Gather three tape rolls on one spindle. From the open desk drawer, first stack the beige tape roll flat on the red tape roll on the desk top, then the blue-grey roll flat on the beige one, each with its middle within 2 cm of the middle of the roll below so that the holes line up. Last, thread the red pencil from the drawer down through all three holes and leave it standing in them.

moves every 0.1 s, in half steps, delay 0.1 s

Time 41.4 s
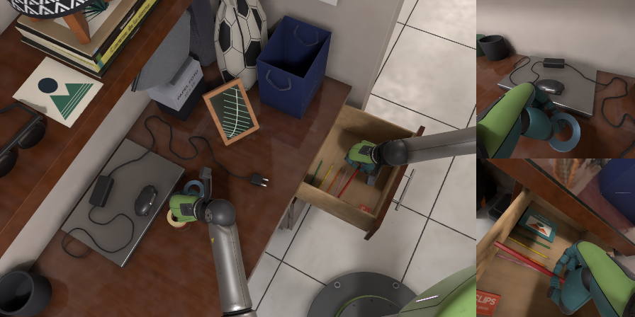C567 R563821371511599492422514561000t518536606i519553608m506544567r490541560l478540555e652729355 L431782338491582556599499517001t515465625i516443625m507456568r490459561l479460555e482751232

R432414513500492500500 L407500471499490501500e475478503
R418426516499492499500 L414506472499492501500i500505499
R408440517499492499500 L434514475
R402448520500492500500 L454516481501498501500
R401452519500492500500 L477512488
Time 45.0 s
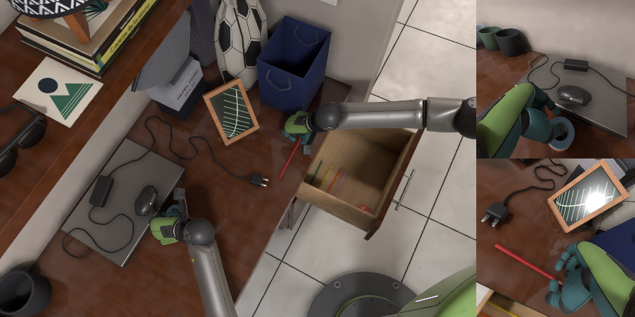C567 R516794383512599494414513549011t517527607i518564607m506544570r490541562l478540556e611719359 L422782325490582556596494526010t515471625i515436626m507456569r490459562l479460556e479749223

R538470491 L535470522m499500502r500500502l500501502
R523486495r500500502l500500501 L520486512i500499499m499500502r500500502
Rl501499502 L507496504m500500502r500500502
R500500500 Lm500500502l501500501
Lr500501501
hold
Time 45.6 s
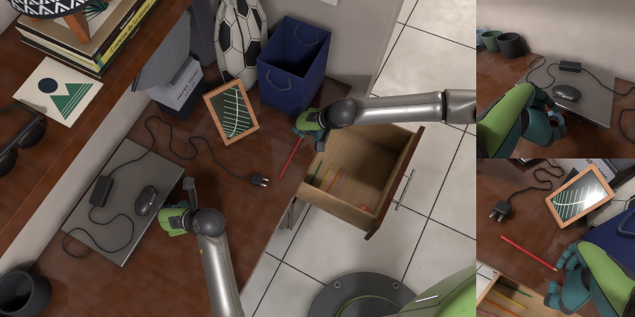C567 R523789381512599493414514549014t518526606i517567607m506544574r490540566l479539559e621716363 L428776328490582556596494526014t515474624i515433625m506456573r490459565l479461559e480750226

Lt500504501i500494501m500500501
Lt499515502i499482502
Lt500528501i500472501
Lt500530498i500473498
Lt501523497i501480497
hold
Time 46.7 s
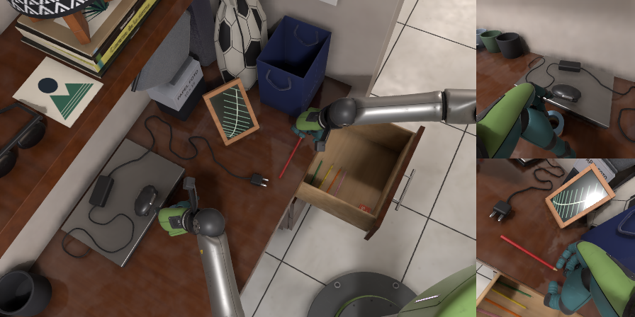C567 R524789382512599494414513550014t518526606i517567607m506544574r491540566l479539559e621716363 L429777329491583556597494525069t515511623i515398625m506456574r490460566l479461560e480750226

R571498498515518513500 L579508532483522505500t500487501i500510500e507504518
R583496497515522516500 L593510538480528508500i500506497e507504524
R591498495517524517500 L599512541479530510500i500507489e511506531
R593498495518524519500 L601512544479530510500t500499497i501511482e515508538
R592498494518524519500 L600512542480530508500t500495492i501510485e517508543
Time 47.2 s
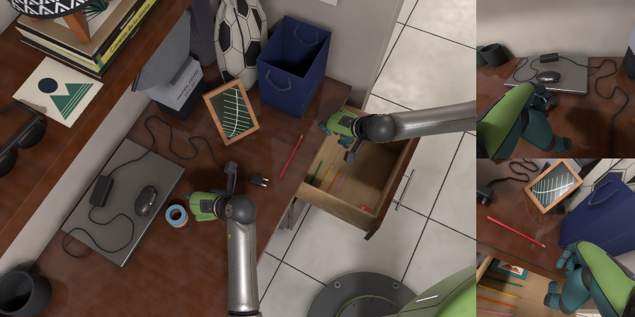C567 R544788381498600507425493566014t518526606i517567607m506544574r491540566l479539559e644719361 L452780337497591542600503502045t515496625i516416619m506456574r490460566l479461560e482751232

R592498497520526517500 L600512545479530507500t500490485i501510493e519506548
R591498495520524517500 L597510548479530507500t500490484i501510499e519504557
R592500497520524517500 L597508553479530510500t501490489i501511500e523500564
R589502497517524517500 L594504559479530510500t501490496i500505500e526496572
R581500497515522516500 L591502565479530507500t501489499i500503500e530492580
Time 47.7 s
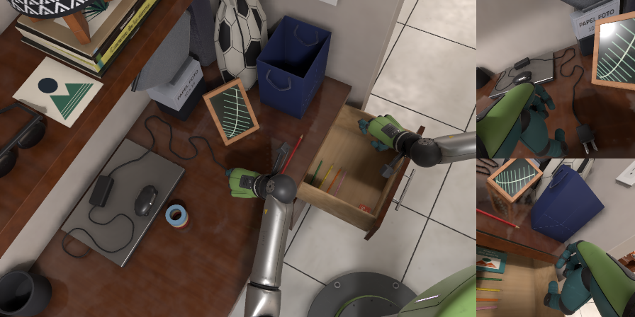C567 R566787381485596525442471577014t518526606i517567607m506544574r491540566l479539559e670723351 L476783348498597526597508476024t516483608i517432608m506456574r490460566l479461560e487753246

R564500496514518511500 L586500570479530507500t500499499i500502499e532486584
R545500498511512509500 L584498574480530508500i501503499m500500497r500499498l500500498e536478588
R523502500506506506500 L580496579479530510500t500499500i500501500m500501500r500500501l499500500
L578496580477530508500m500500501r500500501l500500501
L576502577480530508500t501496500l500500501
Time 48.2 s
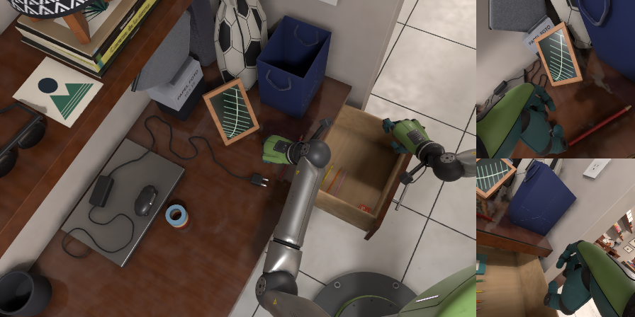C567 R580786381480590537458457580014t518526606i517567607m506544574r491540566l479539559e681722344 L502782369494600505584507445015t517476606i518436608m506457573r490460566l478461559e497748269

L569516570483526505500t500499500
L545546546490516504500t500498499i500503499m500500498r500500498l500500498e539478546
R500500500 L520572520496508501500t500498500i500499500m499500500r499500500l501500500e514488520
L504572504i500501500m499500500e503496506
L501554501t500499500i500499500m500500501r500500501l500500501e501498501
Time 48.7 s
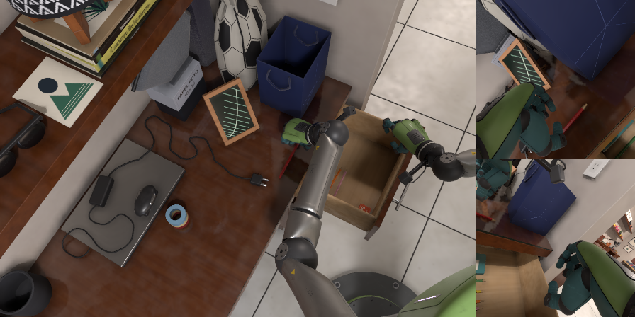C567 R580786381480590537458457580014t518526606i517567607m506544574r491540566l479539559e681722344 L514794381490599494573503432011t517472606i518436608m506456573r490460566l479461559e508740285

L500528500
hold
L499502499
hold
L500502500
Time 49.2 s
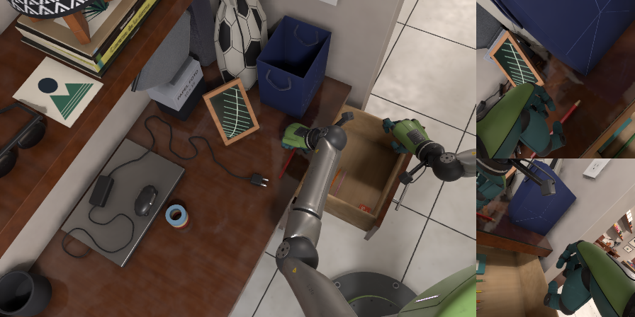C567 R580786381480591537458457580014t518526606i517567607m506544574r491540566l479539559e681722344 L514799381490599495573503432010t517471606i518436608m506457574r490460566l478461560e509740286

L497512500
L497524500500502500500e497496503
L499528499e493492504
L497522500e496494504
L499518499e499496504
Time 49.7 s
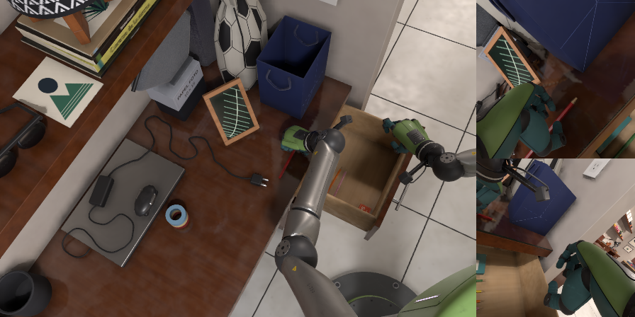C567 R580786381480591537458457580014t518526606i517567607m506544574r491540566l479539559e681722344 L514804381490599495572504431010t517471606i518435608m506457574r490460566l478461560e508740286

L500514500e499494504
L500514500e499494504
L500514500e499494504
hold
Lt501500501
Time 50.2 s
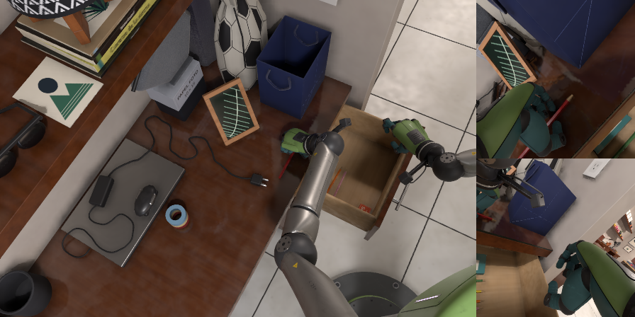C567 R580786381480590537458457580014t518526606i517567607m506544574r491540566l479539559e681722344 L513807381490599495572504431010t517471606i518436607m506457574r490460566l478461560e508738288

R500500500
hold
Lt501498501i500502501
Lt501495501i500504501
Li501505500
Li500505500
Li500505500
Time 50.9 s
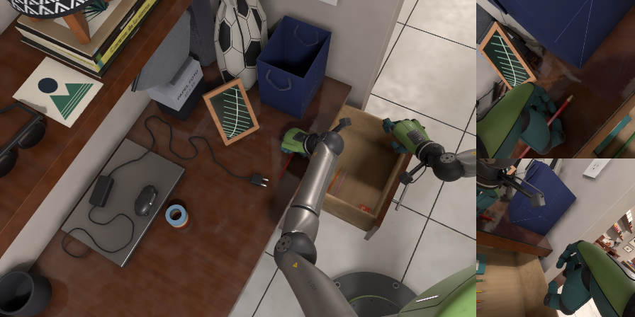C567 R580786381480591537458457580014t518526606i517567607m506544574r491540566l479539559e681722344 L513807381490599495572504431003t517467606i518440608m506457574r490460566l478461560e508738288

Lt500499500i500505500
Lt500498500i501505500
Lt500497500i501505500
Lt500501500i500501500
Lt500500499i500501499m500500498r500500498l501500498
Lt500499499m500500497r500500497l501500497
L500506497t500498499i500502499m500500497r500500497
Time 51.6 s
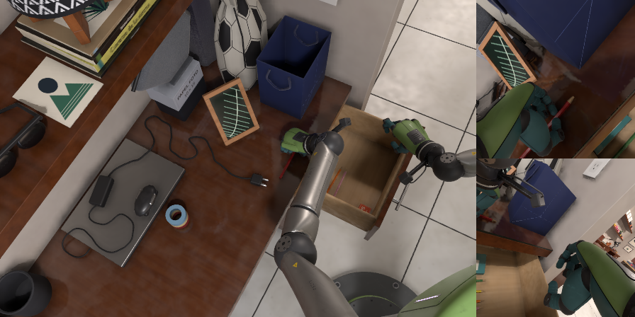C567 R580786381480591537458457580014t518526606i517567607m506544574r491540566l479539559e681722344 L513807381490599495573504431000t517465606i519445607m506456573r490460565l479461559e508738288

Li500502500m500500497r500500497l500499498
hold
hold
Lm500500499r500499499l500500499
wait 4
L500504497
L500492497
L500478497
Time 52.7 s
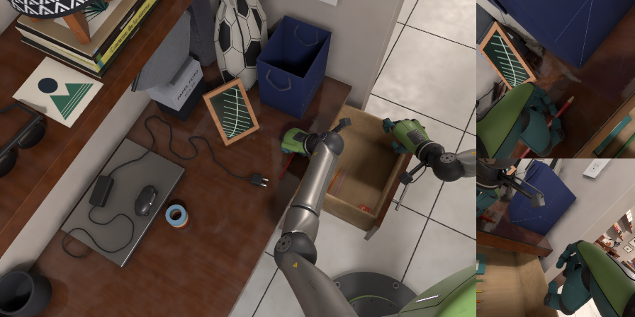C567 R580786381480591537458457580014t518526606i517567607m506544574r491540566l479539559e681722344 L513807381490599495573504431000t517465606i519445607m506456569r490459561l478460555e508738288

L500462500t500498500
L497450497i500502499
L489434489506498497500t501498500
L476422479513494496500e440494470
L459428464521490493500
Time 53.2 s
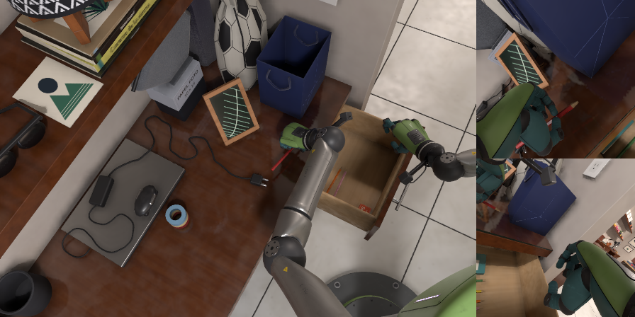C567 R580786381480591537458457580014t518526606i517567607m506544574r491540566l479539559e681722344 L512793379492600498573505432000t518464606i519446608m506456569r490459561l478460555e502737285

L448436453528486489500
L443444444530484488500t500498499
L441448446530484488500
L443450447531484486500e443506416
L443450447533484488500e449500416
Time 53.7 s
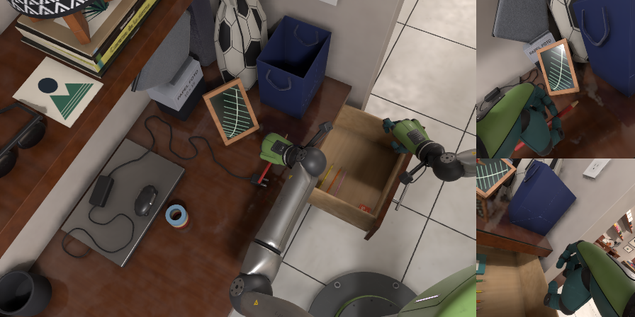C567 R580786381480591537458457580014t518526606i517567607m506544574r491540566l479539559e681722344 L498777368500597524582514445000t518464606i519446608m506456569r490459561l478460555e483739267

L441452446531484489500e454500413
L441456448530484488500e463498416
L440460453530484488500e467496418
L435464454531484489500e471492416
L431472455531486489500
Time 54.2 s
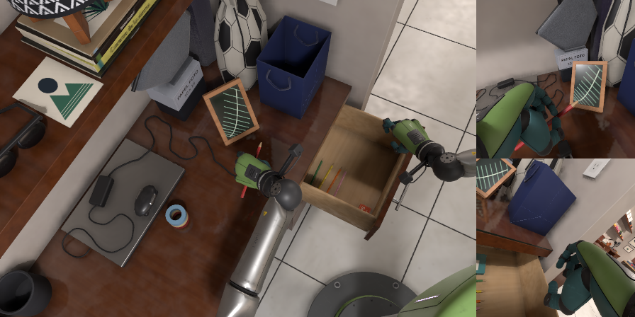C567 R580786381480591537458457580014t518526606i517567607m506544574r491540566l479539559e681722344 L482764355504586551591517463000t518464606i519446608m506456569r490459561l478460555e471739244

L427478460533486488500
L424484462533484488500
L421490465531484489500e492488432
L417496467531484489500e495488438
L414498469531484489500e501494443
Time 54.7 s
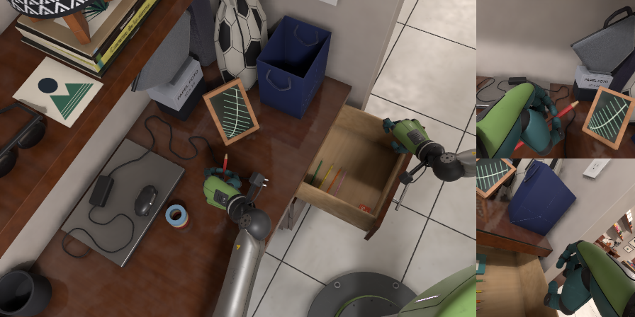C567 R580786381480590537458457580014t518526606i517567607m506544574r491540566l479539559e681722344 L464758346504568573597516480000t518464606i519446608m506456569r490459561l478460555e467736223

L415500471531484489500e508500453
L415500471531484489500e512506461
L414500469531484489500e517512466
L415500471533484488500e523520475
L420502472531484489500e540538486
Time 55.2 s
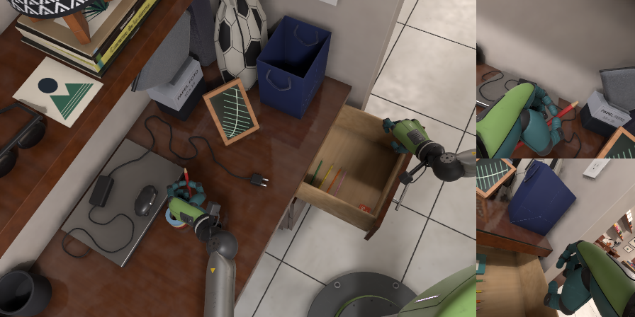C567 R580786381480590537458457580014t518526606i517567607m506544574r491540566l479539559e681722344 L438757338497541591600507500000t518464606i519446608m506456569r490459561l478460555e469737210

L428506475527486490500e554556498
L449522482518490493500e559558509
L473532490510494496500e551548515
L490522496e534530512
Le514512506
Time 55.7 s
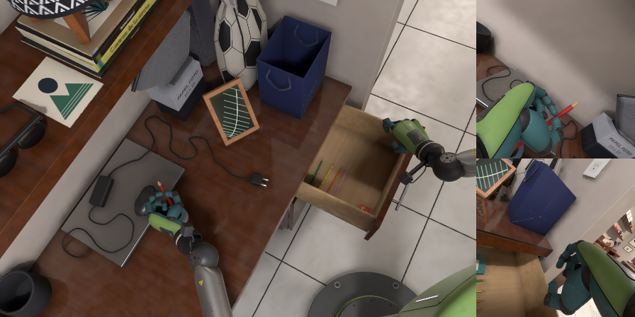C567 R580786381480591537458457580014t518526606i517567607m506544574r491540566l479539559e681722344 L424760333492525596600499509000t518464606i519446608m506456569r490459561l478460555e481748210

hold
L501500501
hold
hold
L493512504
L486524506
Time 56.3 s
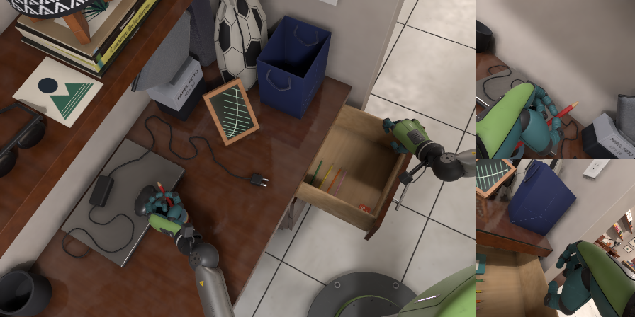C567 R580786381480591537458457580014t518526606i517567607m506544574r491540566l479539559e681722344 L423761333491525597600499509000t518464606i519446608m506456569r490459561l478460555e483750211

L489528506
L496526501
L499524499
L499522499e525518512
L500516500e521516510
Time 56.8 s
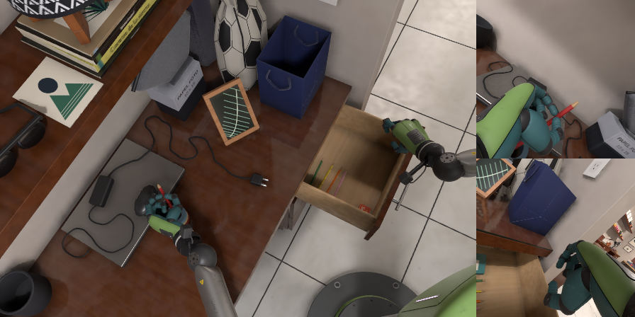C567 R580786381480591537458457580014t518526606i517567607m506544574r491540566l479539559e681722344 L421768334491525597600499509000t518464606i519446608m506456569r490459561l478460555e486753214

Le508506503
hold
hold
L500514497
L500528494
L501536493
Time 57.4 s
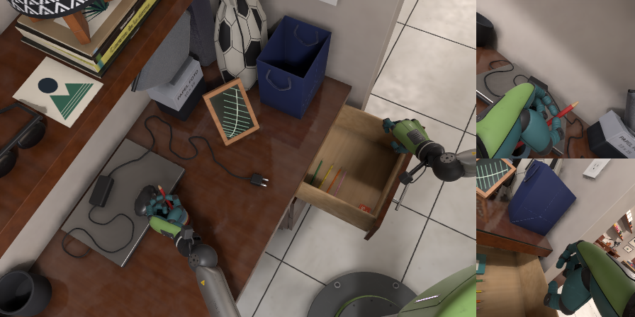C567 R580786381480591537458457580014t518526606i517567607m506544574r491540566l479539559e681722344 L421770334491525597600499509000t518464606i519446608m506456569r490459561l478460555e489755215

L503534494
L501528496
L501520496
hold
hold
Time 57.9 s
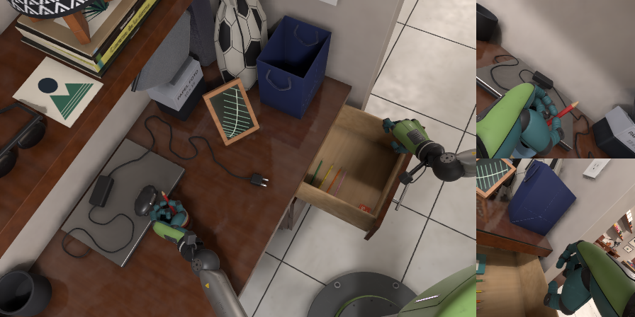C567 R580786381480591537458457580014t518526606i517567607m506544574r491540566l479539559e681722344 L422779332491525597600499509000t518464606i519446608m506456569r490459561l478460555e495759218

L500500500
hold
hold
L499500499t500499500i500501500
Lt500501500i500499500
L500498497t500502500i500498500
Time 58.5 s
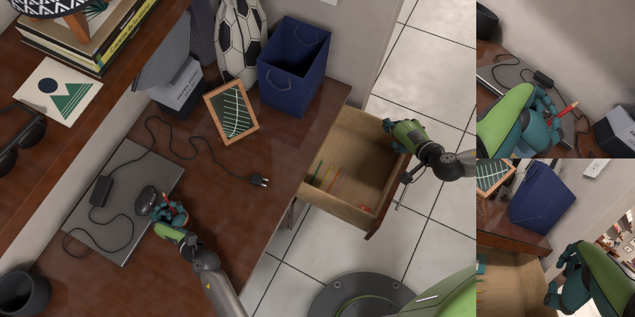C567 R580786381480591537458457580014t518526606i517567607m506544574r491540566l479539559e681722344 L422779332491525597600499509000t518464606i519446608m506456569r490459561l478460555e496759218

L501498496t500503500i500498500
L501498493t500505500i499493500m500500501r500500501l500500501
L502496487t499509500i498488500m500500502r500500502l500500502
L502490473t499510499i498486500m500500502l501501503e495492469
L503484460t499508500m500500502r500500502e493488453
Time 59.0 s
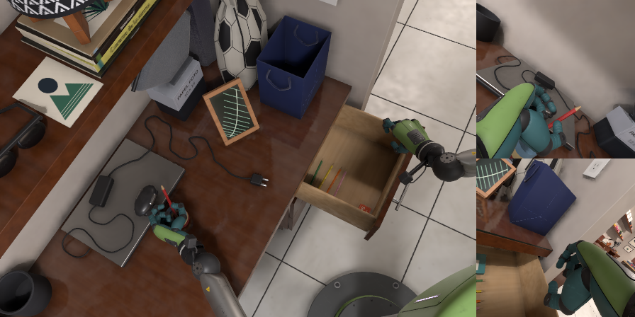C567 R580786381480591537458457580014t518526606i517567607m506544574r491540566l479539559e681722344 L422778330491525597600499509008t518470606i518438608m506456570r490459562l478460556e496759216

L505472448m500500504r500500502l500500502e489480438
L505460439r500500502e485472425
L505450436r500500502l500500501e482464422
L506450441e484460426
L506458452e488466442
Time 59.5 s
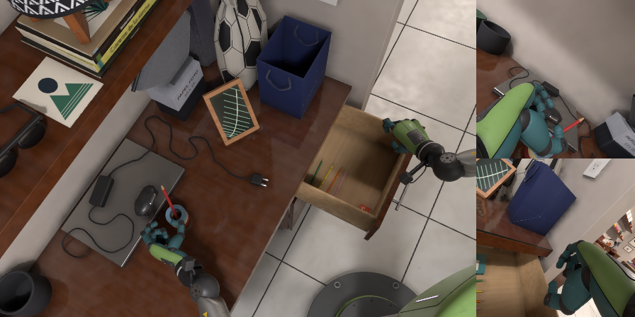C567 R580786381480591537458457580014t518526606i517567607m506544574r491540566l479539559e681722344 L423768314491525596600499510021t517478606i517429608m506457574r490459566l479461559e492753198

L503468466e499480462
L502484482e504492482
Le503498494
hold
hold
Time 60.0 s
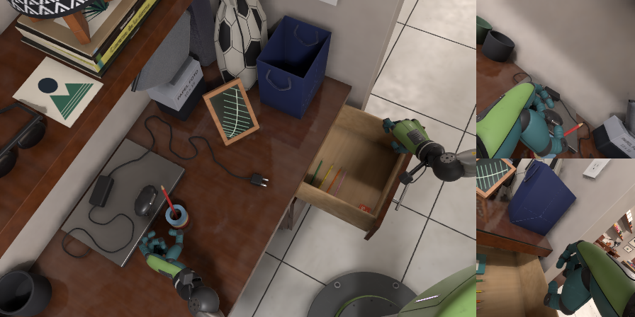C567 R580786381480591537458457580014t518526606i517567607m506544574r491540566l479539559e681722344 L424763308491525596600499509021t517478606i517429608m506456574r490459566l479461559e491748189

hold
hold
hold
hold
hold
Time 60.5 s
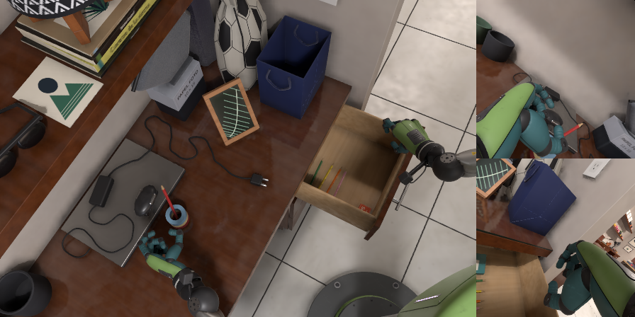C567 R580786381480591537458457580014t518526606i517567607m506544574r491540566l479539559e681722344 L424763308491525597600499509021t517478606i517429608m506456574r490459566l479461559e491748189

hold
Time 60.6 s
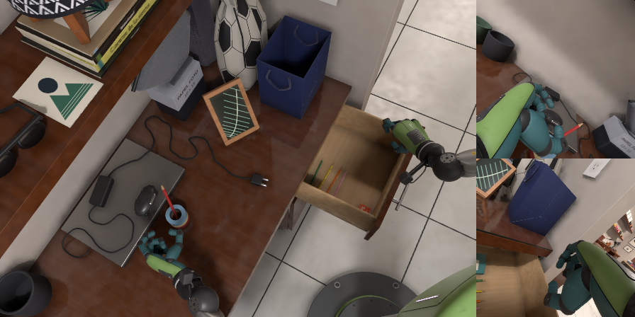C567 R580786381480591537458457580014t518526606i517567607m506544574r491540566l479539559e681722344 L424763308491525597600499509021t517478606i517429608m506456574r490459566l479461559e491748189

hold
hold
hold
hold
hold
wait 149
done
